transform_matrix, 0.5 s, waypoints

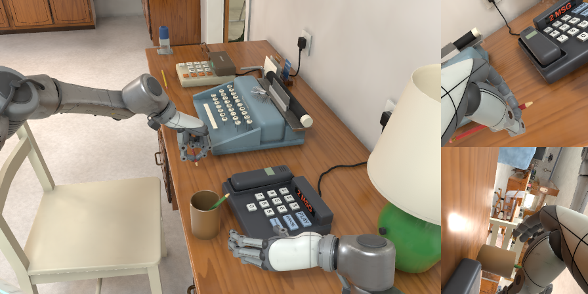R 631 43 81, 47 80 -37, -84 54 10, 91, tips 10 -3 134, 25 105 135, 7 104 136, -11 105 132. L 801 319 69, -3 -8 -100, -76 65 -2, 0, tips 19 -44 122, 19 -60 124, 7 -48 69, -11 -46 62. Camera 111 -174 713, 70 42 -58, 52 -85 2
right matrix: -0.281 -0.835 0.473 0.631 -0.264 0.541 0.798 0.043 -0.923 0.099 -0.373 0.081; gripper: 0.091; thumb: 0.010 -0.003 0.134; index: 0.025 0.105 0.135; middle: 0.007 0.104 0.136; ring: -0.011 0.105 0.132
left matrix: -0.651 -0.758 -0.034 0.801 -0.755 0.651 -0.076 0.319 0.080 -0.024 -0.997 0.069; gripper: 0.000; thumb: 0.019 -0.044 0.122; index: 0.019 -0.060 0.124; middle: 0.007 -0.048 0.069; ring: -0.011 -0.046 0.062

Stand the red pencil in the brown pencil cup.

right matrix: -0.271 -0.841 0.468 0.630 -0.271 0.534 0.801 0.043 -0.924 0.090 -0.373 0.081; gripper: 0.090; index: 0.025 0.104 0.135; middle: 0.006 0.104 0.136
left matrix: -0.505 -0.847 -0.163 0.761 -0.753 0.526 -0.395 0.271 0.421 -0.077 -0.904 0.149; gripper: 0.001; thumb: 0.019 -0.052 0.119; index: 0.020 -0.053 0.120; middle: 0.007 -0.049 0.068
